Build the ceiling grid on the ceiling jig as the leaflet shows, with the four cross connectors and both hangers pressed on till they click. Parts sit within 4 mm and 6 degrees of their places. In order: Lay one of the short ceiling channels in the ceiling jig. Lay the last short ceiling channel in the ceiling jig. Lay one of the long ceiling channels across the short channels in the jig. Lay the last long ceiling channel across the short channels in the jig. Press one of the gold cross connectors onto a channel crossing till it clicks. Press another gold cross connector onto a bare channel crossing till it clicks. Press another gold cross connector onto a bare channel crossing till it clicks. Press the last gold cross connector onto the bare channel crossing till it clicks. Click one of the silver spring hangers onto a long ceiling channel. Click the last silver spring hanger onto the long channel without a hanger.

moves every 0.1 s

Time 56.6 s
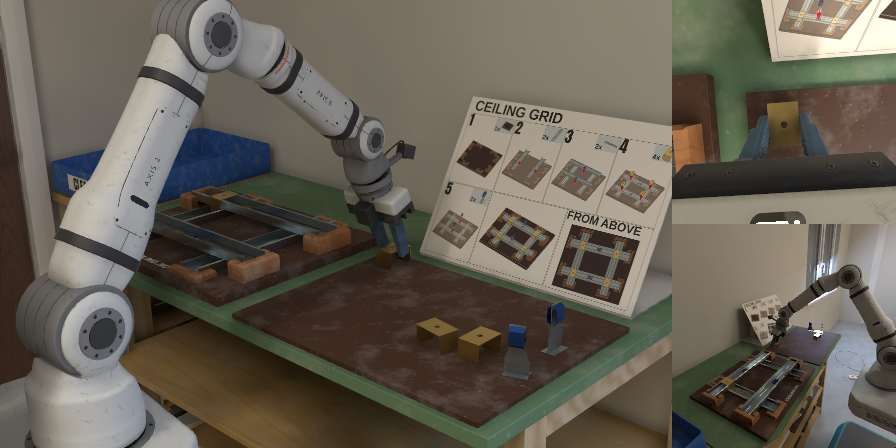C519 R523643637526593526571500430034e454538564

hold
hold
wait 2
R500488500
R498476502
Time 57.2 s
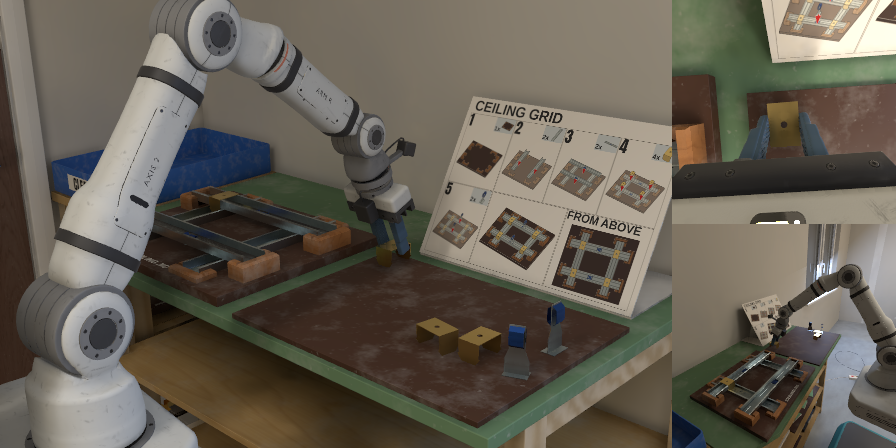C519 R523640637526593526571500430034e454538564

R487467509
R474467517
R464472525500501500500
R459479528
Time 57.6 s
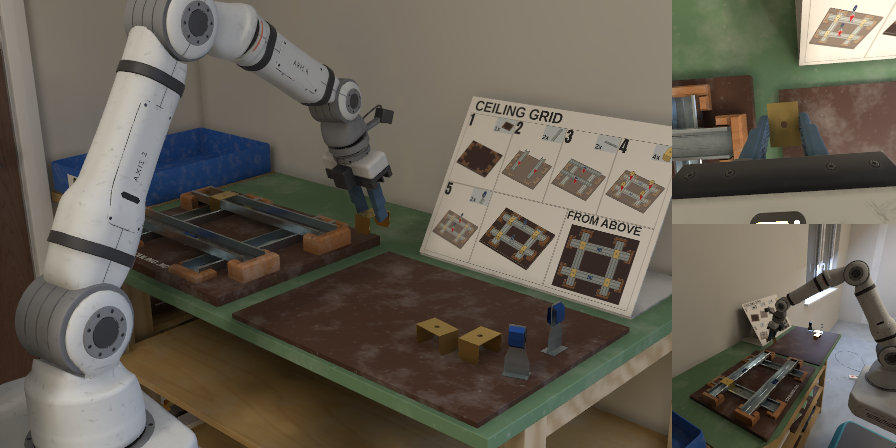C519 R512628644526593526570500429034e447534562

R457487530
R455490530
R455494530500501500500
R456498530
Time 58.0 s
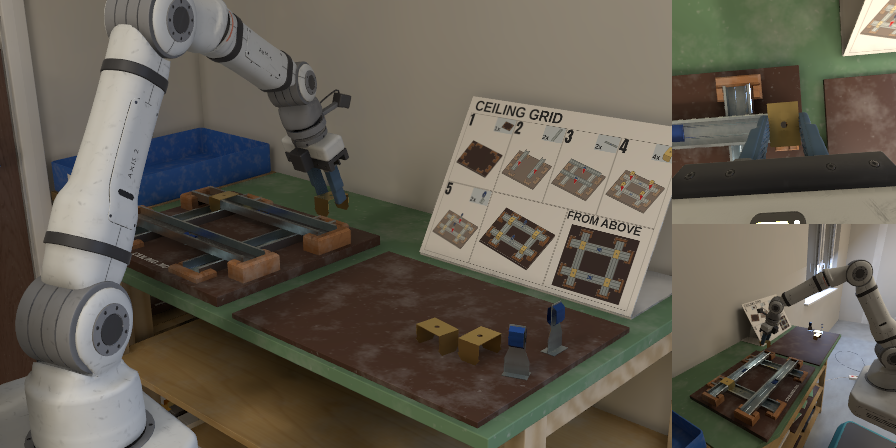C519 R494624657527593525570500428034e440534566

R459503528
R464505524
R474507517
R484508511
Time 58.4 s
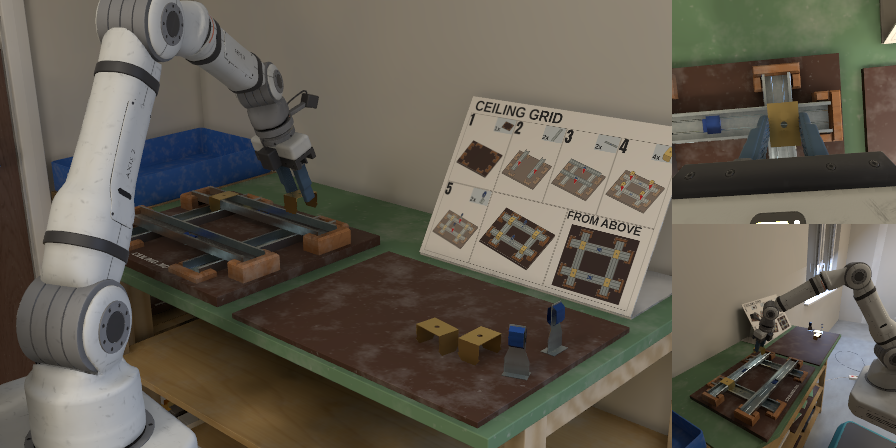C519 R482627667527593525570500428034e435536572

R493506505
hold
hold
hold
R500505500
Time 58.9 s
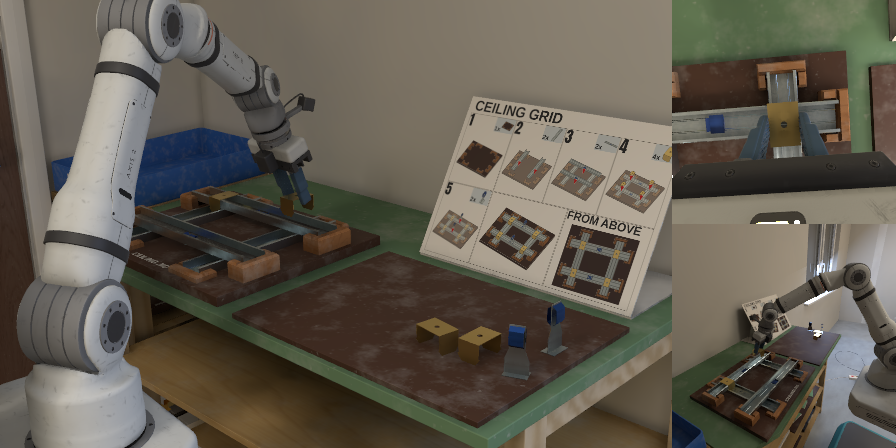C519 R481628668527593526570500428034e435536573

R500511500500501500500
R500515500
R500514500
R500513499
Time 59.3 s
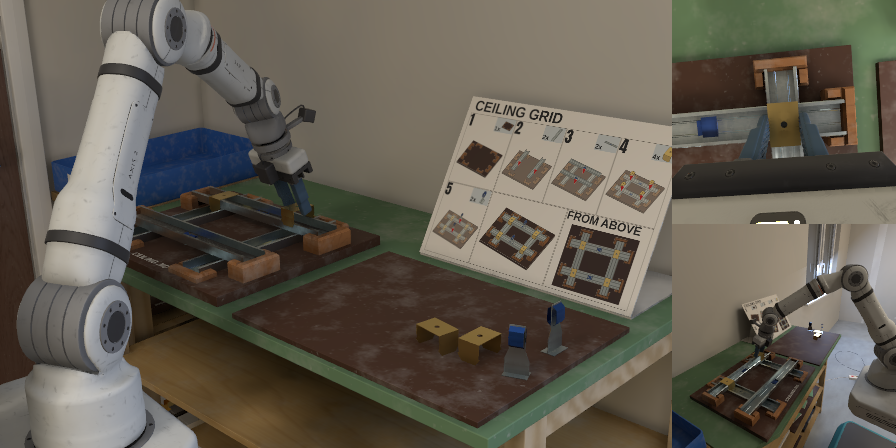C519 R481633668527593525569500428034e435538575

R500514499
R500515499
R500514500
R500513501
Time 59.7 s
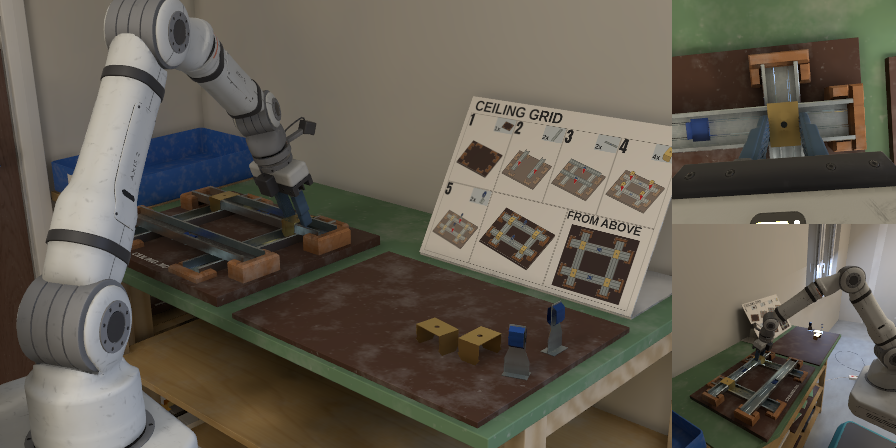C519 R481638668527593526569500428034e436539577

R501514501
R501515501
R501513501
R500508500
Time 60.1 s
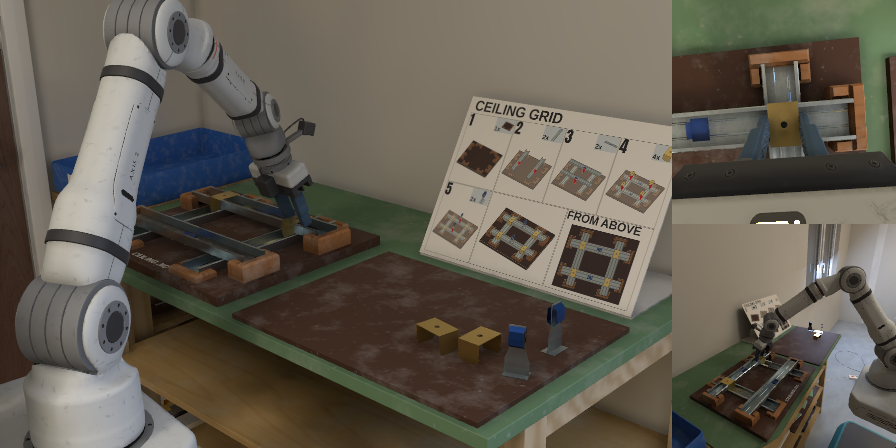C519 R481639668527593526569500428034e436539578

R500502500
R500498500
R500495500
hold
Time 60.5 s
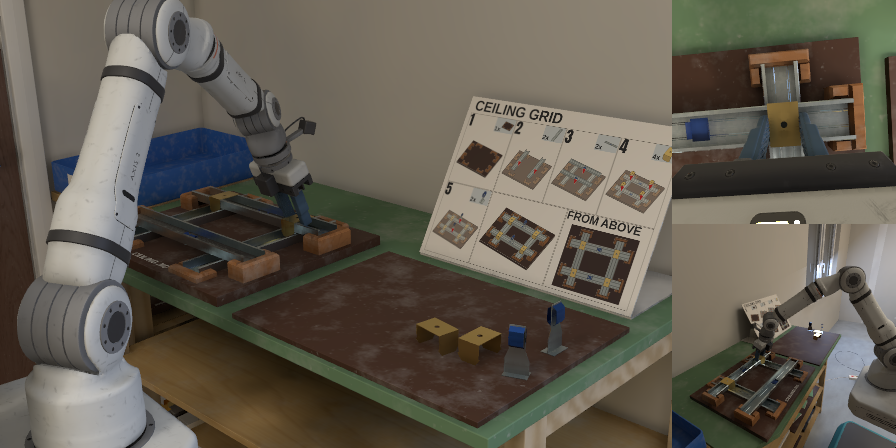C519 R481638668527593525569500428034e436539577

R500496500
hold
hold
R500500500501500501510
R500501500501500501518
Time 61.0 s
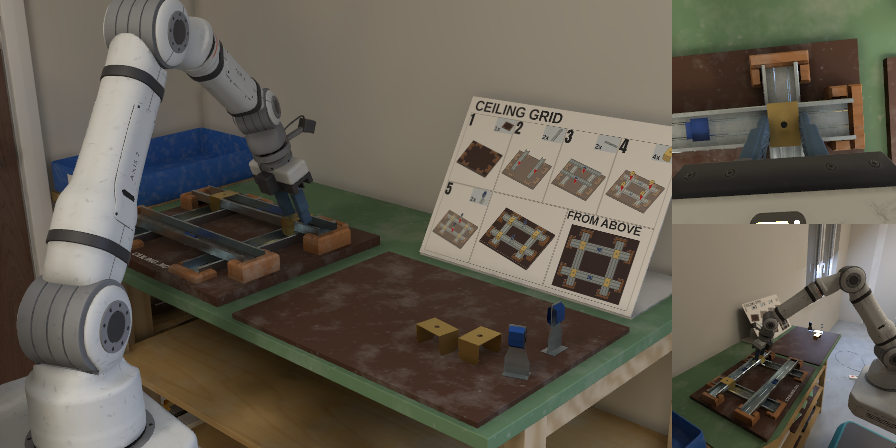C519 R481638668527593525569500428036e436539577

hold
R500501499500500500500
hold
R500499499
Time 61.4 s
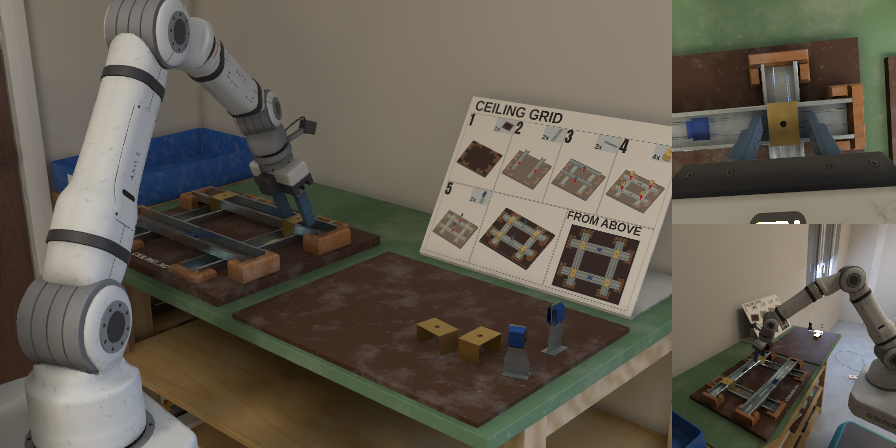C519 R481638668526593525569500428052e436539577

R501489498500502500500
R504480493500505500500
R511478480500511500500
R518482466500517500500
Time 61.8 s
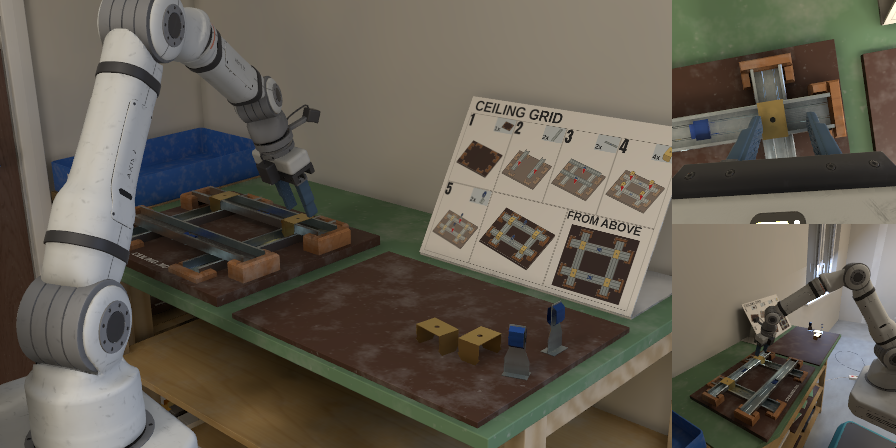C519 R484631662529593523561500421052e435536573

R523488458500520500500
R523491456500520501500
R523495456500519501500
R523496456499519500500
